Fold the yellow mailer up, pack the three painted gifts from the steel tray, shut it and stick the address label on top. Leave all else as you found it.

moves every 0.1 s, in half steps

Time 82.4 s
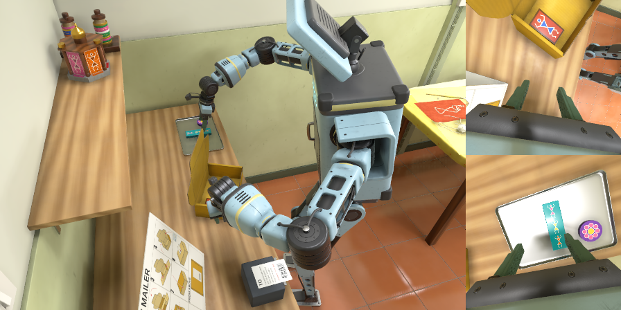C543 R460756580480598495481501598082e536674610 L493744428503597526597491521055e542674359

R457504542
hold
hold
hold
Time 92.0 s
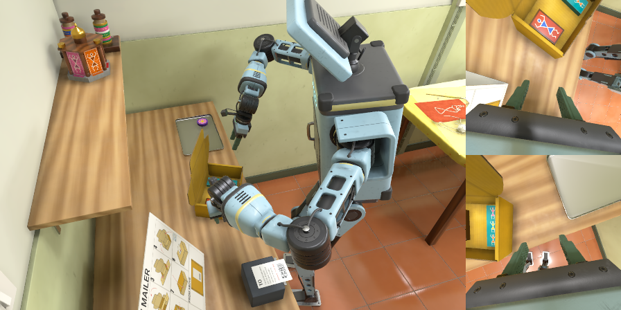C543 R497752541469595496487500599069e536671610 L492744428503597526597491521055e542674359

R474504587499490502500
R459508589500490500500
R447506590500490500500
R443506589500492500500
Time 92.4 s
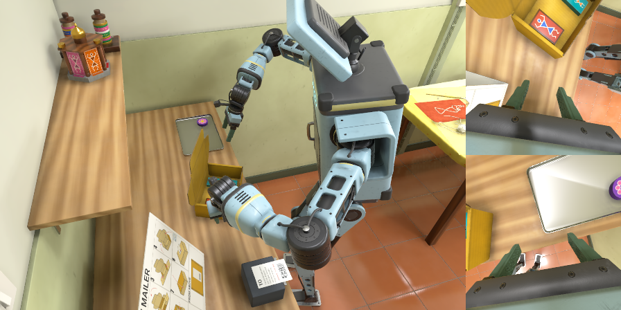C543 R488753561470595493480501598093e546668620 L493744428503597526597491521055e542674359

R444506588500492500500e519490516
R443506589502490501500
R443506589502490501500
R442506591500490500500
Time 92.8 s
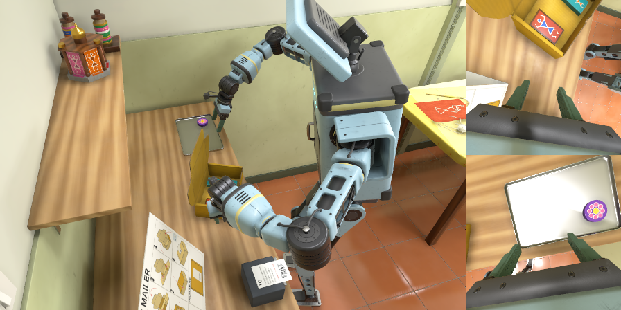C543 R475755580470595491473500596093e550667623 L493744428503597526597491521055e542674359

R443508589500490500500
R443508589502490501500
R443508589502490501500
R443506589502492501500
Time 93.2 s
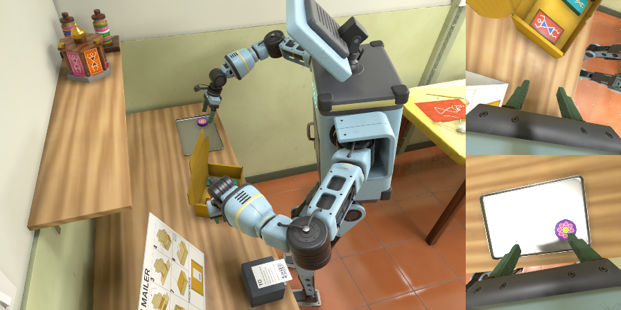C543 R463756600471595489467501594093e549671621 L493744428503597526597491521055e542674359

R447506585502492501500e473522475
R467504555
hold
hold
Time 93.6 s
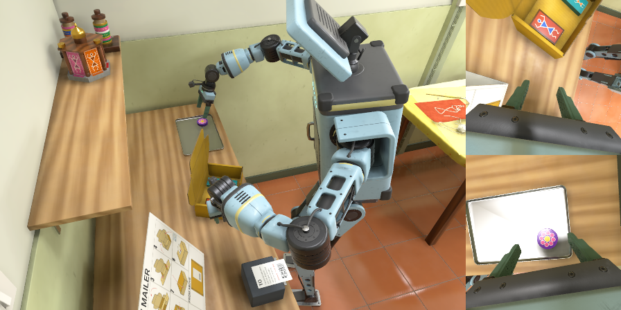C543 R457757609472595489464500593093e545675618 L492744428503597526597491521055e542674359

hold
R499500502
hold
R499512502500506500497
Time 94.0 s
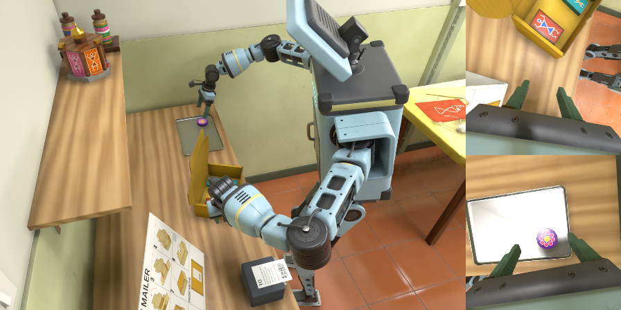C543 R457757609471595489464500593093e545674618 L492744428503597526597491521055e542674359

R499532502500520500500
R498548503500532500500
R498550503500536500500
R499544502500526500500
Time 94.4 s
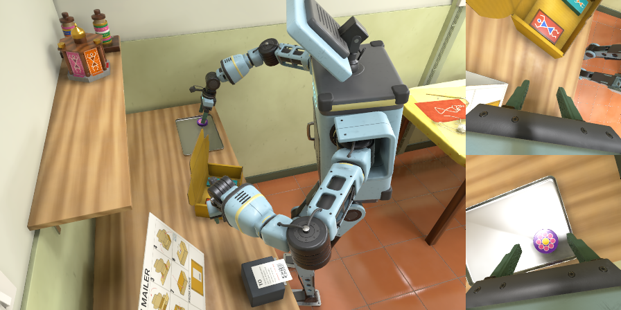C543 R457767609470595496486500599090e543678615 L492744428503597526597491521055e542674359

R499538502500512500500
R499532502500504500497
R500530500
R500522500
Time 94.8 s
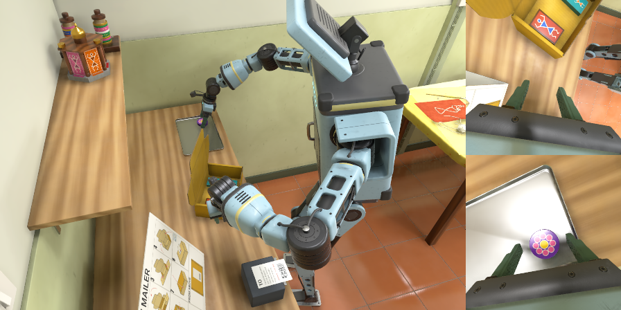C543 R457773610470595497489500599087e541683613 L493744428503597526597491521055e542674359

R500510500
R500502500
R500500500500500500497
R500500500
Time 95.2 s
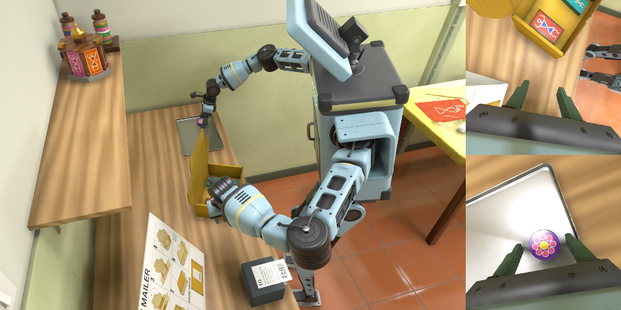C543 R457775610469595496489500599084e541684612 L493744428503597526597491521055e542674359

R500500500500500500497
hold
R500500500500500500497
hold
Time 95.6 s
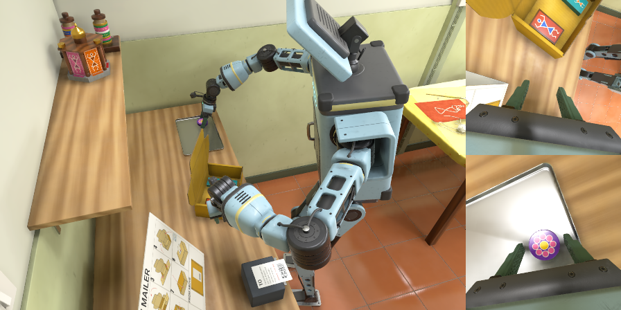C543 R457775610469595496489500599078e541684612 L493744428503597526597491521055e542674359

R500500500500500500497
hold
R500500500500500500497
hold
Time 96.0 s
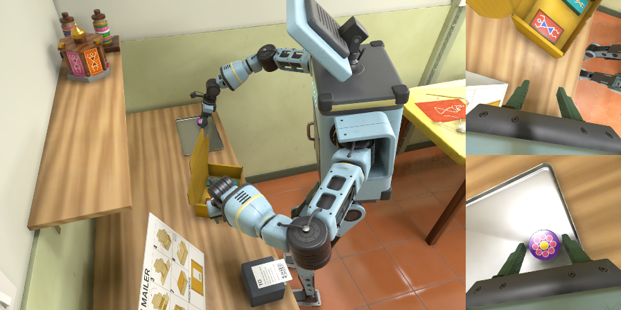C543 R457775610469595496489500599072e541684612 L493744428503597526597491521055e542674359

R500500500500500500497
hold
R500500500500500500497
hold
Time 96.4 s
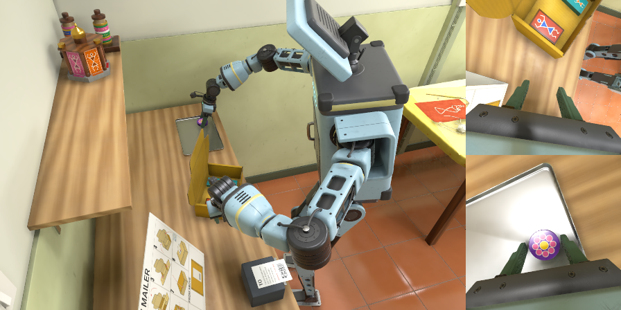C543 R457775610469595496489500599066e541684612 L493744428503597526597491521055e542674359

R500500500500500500497
hold
R500500500500500500497
hold
